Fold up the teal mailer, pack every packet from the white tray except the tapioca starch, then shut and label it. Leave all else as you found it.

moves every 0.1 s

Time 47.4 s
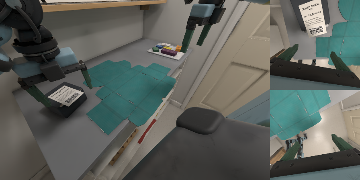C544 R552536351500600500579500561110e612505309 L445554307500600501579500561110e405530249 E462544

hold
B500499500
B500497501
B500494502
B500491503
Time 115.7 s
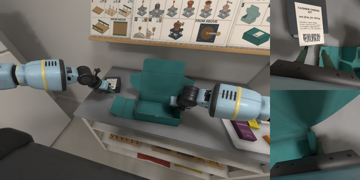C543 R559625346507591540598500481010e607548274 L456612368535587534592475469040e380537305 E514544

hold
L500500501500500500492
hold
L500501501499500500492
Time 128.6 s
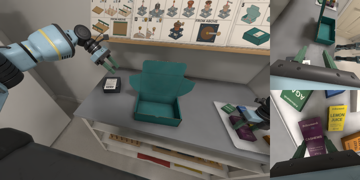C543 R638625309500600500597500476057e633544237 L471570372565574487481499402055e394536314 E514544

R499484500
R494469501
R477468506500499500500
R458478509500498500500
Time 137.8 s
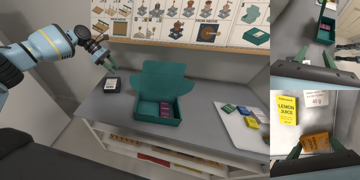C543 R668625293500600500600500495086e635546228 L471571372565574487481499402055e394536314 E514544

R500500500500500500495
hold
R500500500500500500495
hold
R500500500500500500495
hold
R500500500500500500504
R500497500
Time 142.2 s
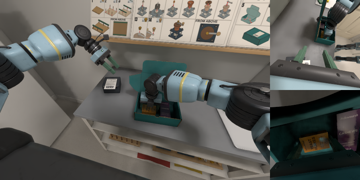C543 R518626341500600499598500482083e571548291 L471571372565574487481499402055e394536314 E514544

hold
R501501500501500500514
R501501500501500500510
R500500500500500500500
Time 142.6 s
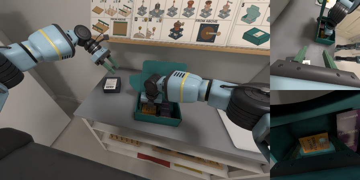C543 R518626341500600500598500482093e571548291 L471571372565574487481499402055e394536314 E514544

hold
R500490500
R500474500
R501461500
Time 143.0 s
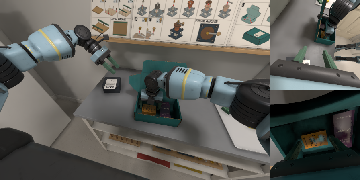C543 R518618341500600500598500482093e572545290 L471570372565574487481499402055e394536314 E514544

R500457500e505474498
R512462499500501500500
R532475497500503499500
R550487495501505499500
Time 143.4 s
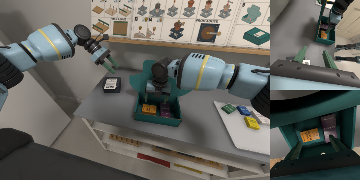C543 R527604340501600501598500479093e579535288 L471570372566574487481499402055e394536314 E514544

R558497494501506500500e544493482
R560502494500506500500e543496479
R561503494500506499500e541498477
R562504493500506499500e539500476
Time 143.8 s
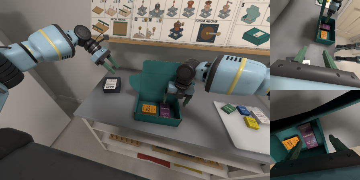C543 R553605337501600502595500470093e598534279 L471571372565574487481499402055e394536314 E514544

R561502494501506499500e536501475
R562503494501506499500e532502475
R562504495501506499500e528502476
R561505498501510499500e524503477
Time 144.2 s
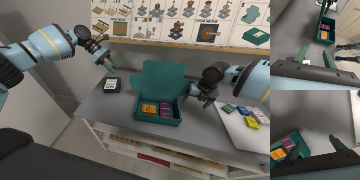C543 R580607335502600503592499461093e612534268 L471570372565574487481499402055e394536314 E514544

R562505502502515498500e519505481
R562505506503519497500e514504485
R562507507503522497500e509506491
R561508508503523497500e506507494
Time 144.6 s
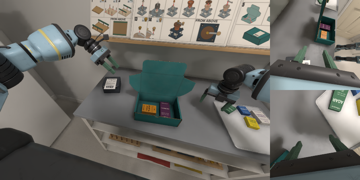C543 R607609337507600506577498436093e619537261 L471570372565574487481499402055e394536314 E514544

R561507509504523497500e503507497
R561509509503522497482e499510502
R561507510503521497500e495511506
R554511508503518498474e493514509
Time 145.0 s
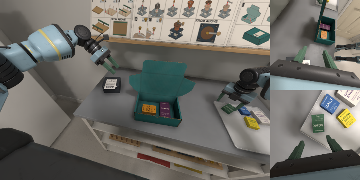C543 R633613341513599507552499415069e618541262 L471570372565574487481499402055e394536314 E514544

R544512507503514498500e490514512
R529511504502509498500
R511506503501504499500
R501502501
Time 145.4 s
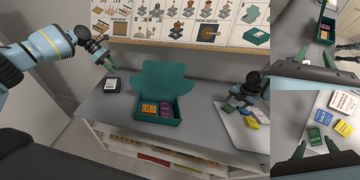C543 R644617342515599507542500409064e615546266 L471571372565574487481499402055e394536314 E514544

hold
hold
R502512501500500499500
R503523502
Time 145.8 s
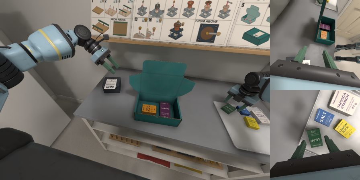C543 R644620343516598507542500409064e615547266 L471570372565574487481499402055e394536314 E514544

R501524501
R501514500
R500507500
hold
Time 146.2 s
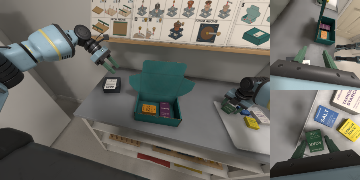C543 R644625343516598507542500409064e613551268 L471570372565574487481499402055e394536314 E514544

hold
R500500500500500500495
hold
hold
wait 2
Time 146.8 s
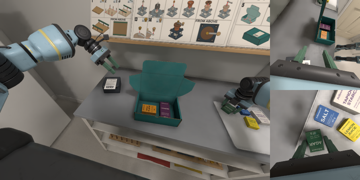C543 R644625343516598507542500409059e613551268 L471571372565574487481499402055e394536314 E514544

R500500500500500500495
hold
R500500500500500500495
hold
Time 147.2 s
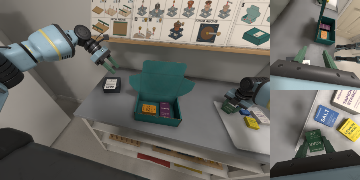C543 R644625343516598507542500409048e613551268 L471571372565574487481499402055e394536314 E514544

R500500500500500500495
hold
R500500500500500500495
R500500500500500500504
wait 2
R498483500
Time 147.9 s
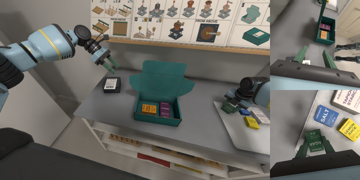C543 R644625342516598507542500409047e613551268 L471571372565574487481499402055e394536314 E514544

R494468499500499499500
R479469497500493500500
R464482493500487500500e515477484
R454487492500483500500e513479485
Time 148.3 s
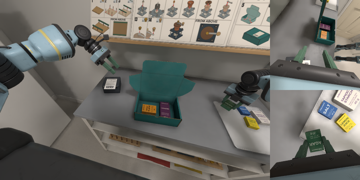C543 R633614341516598510554500416047e618542262 L471571372565574487481499402055e394536314 E514544

R447490492500480500500
R442492492499477500500
R440492493499474500500
R440493494499472501500
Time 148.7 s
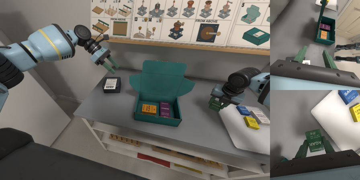C543 R608610338512598514580499440047e621537258 L471570372565574487481499402055e394536314 E514544

R439493495499471501500e495492505
R438493495500474500500e492491509
R438492497500480500500e487492515
R439493498499487501500e482494520
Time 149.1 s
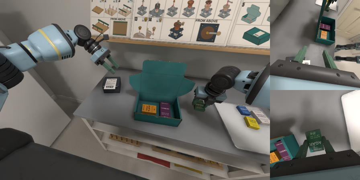C543 R581606336506598517596499471047e618534262 L471570371565574487481499402055e394536314 E514544

R441492501500492501500e478492522
R441492502500494500500
R441492502500495500500
R442495501500496500500
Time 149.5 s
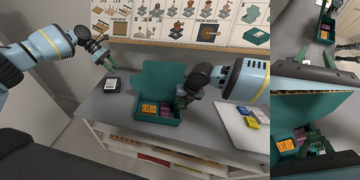C543 R556603337505598517598499479047e607531272 L471570372565574487481499402055e394536314 E514544

R445501501500496501500e468498523
R460513501500497501500
R481528501
R496536500
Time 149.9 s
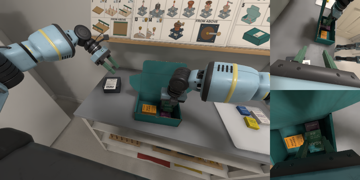C543 R542612337504599517598499482047e597534280 L471571372565574487481499402055e394536314 E514544

R501532501
R501523501
R500515500
R500508499
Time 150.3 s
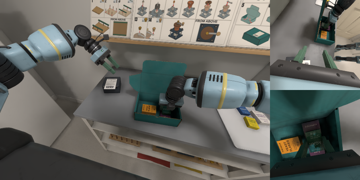C543 R542619337503598517598500482047e596540281 L471570372565574487481499402055e394536314 E514544

hold
hold
hold
hold
R500500501500500500500
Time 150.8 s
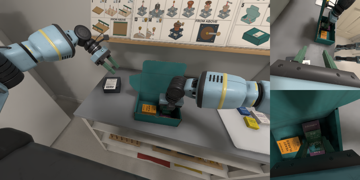C543 R542619337503598518598500482047e596540281 L471571372565574487481499402055e394536314 E514544

hold
hold
hold
R500500500
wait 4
R500500500500500500514
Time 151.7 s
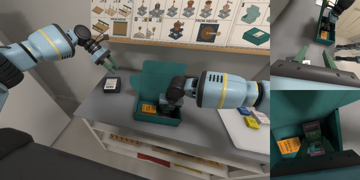C543 R542619337503598518598500482047e596540281 L471570372565574487481499402055e394536314 E514544

R500500500500500500510
hold
hold
R500492499
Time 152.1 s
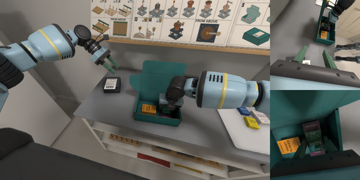C543 R542619337503598518598500482057e596540281 L471570372565574487481499402055e394536314 E514544

R500479499499500500500
R506468498
R514465497
R529473495e521484484
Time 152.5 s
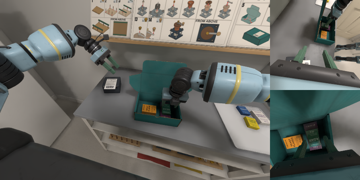C543 R545607337503598517598500482057e600534278 L471570372565574487481499402055e394536314 E514544

R547489493e531491476
R559500491
R562504490
R561504489
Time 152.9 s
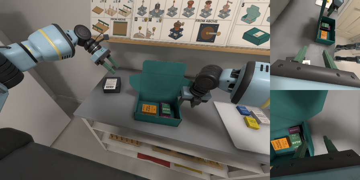C543 R568605333503598517598500482057e614533266 L471570372565574487481499402055e394536314 E514544

R561503489499501499500e528501467
R561503489498502500500
R561503490497504501500
R560504489496506501500
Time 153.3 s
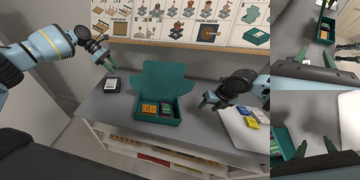C543 R594606328503599515598500479057e625535252 L471571372565574487481499402055e394536314 E514544

R561503489496506500500e513504478
R560503489496506501500e510502482
R560503489496506501500e507502487
R560503489496506501500
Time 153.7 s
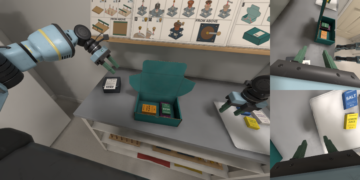C543 R620608323502600509596501471057e630537244 L471570372565574487481499402055e394536314 E514544

R560503489496506501500
R560504488495506501500
R560503489496506501500
R550509491497505501500
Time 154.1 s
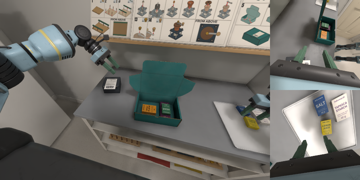C543 R647609318500600502593500462057e630540243 L471571372565574487481499402055e394536314 E514544

R534520494498503500500e495508511
R518521497498502499500e495507510
R507510499
R501502500
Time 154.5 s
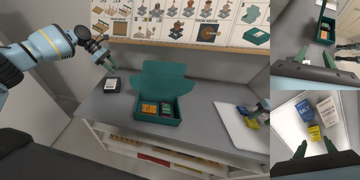C544 R657616316500600500591499459057e629543246 L471571372565574487481499402055e394536314 E514544

hold
hold
R501514501500500500497
R502526501
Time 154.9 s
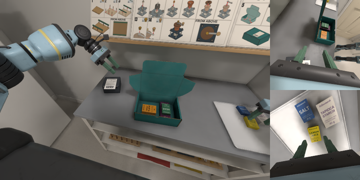C543 R657618316501600500591499459054e628545247 L471570372565574487481499402055e394536314 E514544

R502526501
R501516501
R500508500
hold
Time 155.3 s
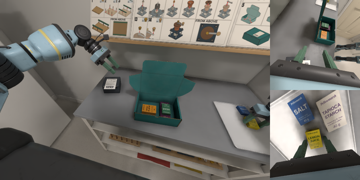C543 R657626317501600500591499459054e627549249 L471570372565574487481499402055e394536314 E514544

hold
R500500500500500500495
hold
R500500500500500500495
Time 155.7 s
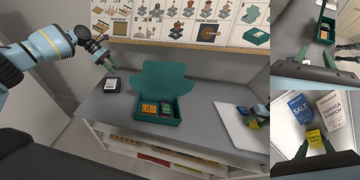C543 R657626316501600500591499459049e627549249 L471570372565574487481499402055e394536314 E514544

R500500500500500500495
R500500500500500500495
R500500500500500500495
R500500500500500500495
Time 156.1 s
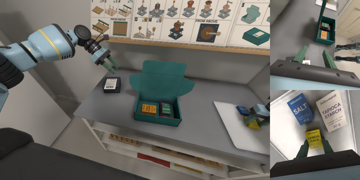C543 R657626316501600500591499459042e627549249 L471571372565574487481499402055e394536314 E514544

hold
R500500500500500500495
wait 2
R499484500
R494469501
R476469504500497500500
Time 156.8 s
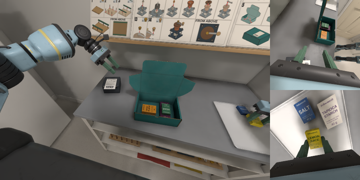C543 R655617317501600500591499459042e628546247 L471570372565574487481499402055e394536314 E514544

R457480506500495500500e504483492
R446487509500494500500e501485498
R443491509500494500500
R442493509500494500500
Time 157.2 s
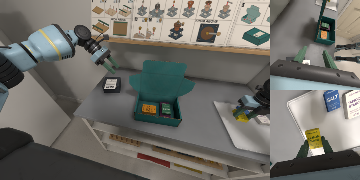C543 R632612321501600500595499468042e629540245 L471571372565574487481499402055e394536314 E514544

R442493509500495501500
R441493509500494501500e492492514
R441493509500494500500e489491518
R442493509500494500500e487494521
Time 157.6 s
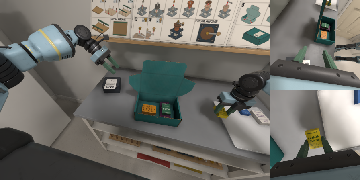C543 R606609325501600500597499476042e626537251 L471571372565574487481499402055e394536314 E514544

R442494509500494501500e485493522
R443494508500495501500
R443492509500497500500
R442494508
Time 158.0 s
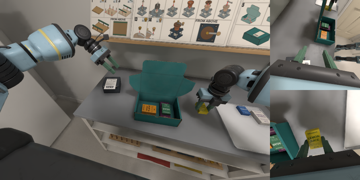C543 R581606328501600500598499482042e618534261 L471570372565574487481499402055e394536314 E514544

R443494508e474495527
R443493509e472494526
R444493509e469493526
R444495508
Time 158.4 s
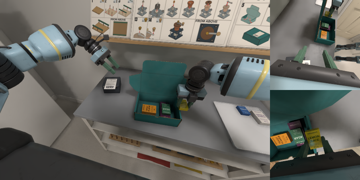C543 R557604332501600500598499482042e606532273 L471571372565574487481499402055e394536314 E514544

R446497508
R460511506
R478526503
R492529501
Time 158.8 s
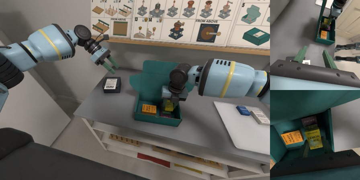C543 R543610334501600500598499482042e595535281 L471571372565574487481499402055e394536314 E514544

R499524501e497511503
R500517500e499507501
R500511500500499500500e499504501
R500507500
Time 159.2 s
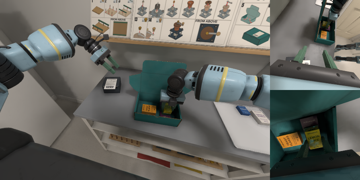C543 R542615335501600500598499482042e594538283 L471570372565574487481499402055e394536314 E514544

hold
hold
R500500501500500500500
hold
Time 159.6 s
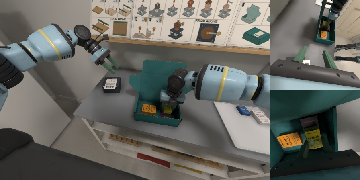C543 R542615334501600500598499483042e594538282 L471570371565574487481499402055e394536314 E514544

R500501501
hold
R500500500
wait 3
R500500500500500500514
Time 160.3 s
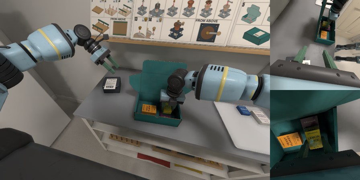C543 R542615334501600500598499483042e594538282 L471570371565574487481499402055e394536314 E514544

R500500500500500500510
hold
hold
hold
R501492500
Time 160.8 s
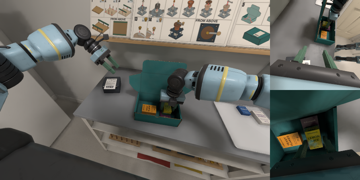C543 R542615334501600500598499483052e594538282 L471570371565574487481499402055e394536314 E514544

R501479499
R512474499
R530479499
R546489500e527494482
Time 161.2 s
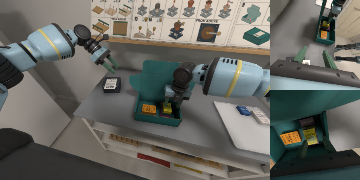C543 R548606334501600500598499483052e599534279 L471570372566574487481499402055e394536314 E514544

R555498500e529497479
R559504500
R559504500
R560505500501500499500
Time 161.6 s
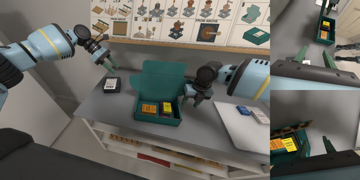C543 R573606334500600500598500483052e611535269 L471570371565574487481499402055e394536314 E514544

R560504502504500499500e524504476
R559505503507500499500e523501474
R559505503508500498497
R560504504508500498500
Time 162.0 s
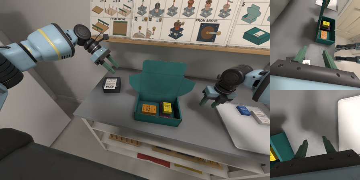C543 R599608335502600509598500483049e621536259 L471570371565574487481499402055e394536314 E514544

R560505504509501498500
R559505504509501499500e514506479
R559504504508500499500
R560503504508500498500
